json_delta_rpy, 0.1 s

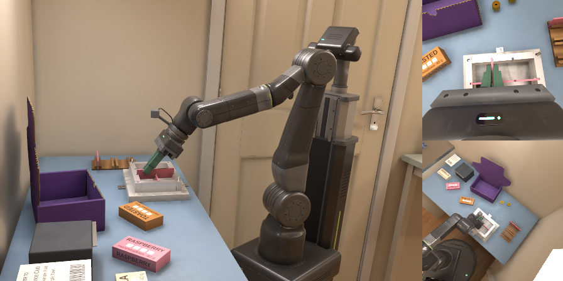R 411 -260 65, 53 -29 -80, -48 -88 0, 3. Base. Camera 1125 685 487, -69 -67 -26, -71 70 7

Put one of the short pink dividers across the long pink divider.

{"arm": {"position": {"x": 0.3, "y": 0.2, "z": -1.6}, "grip": 0.00}}
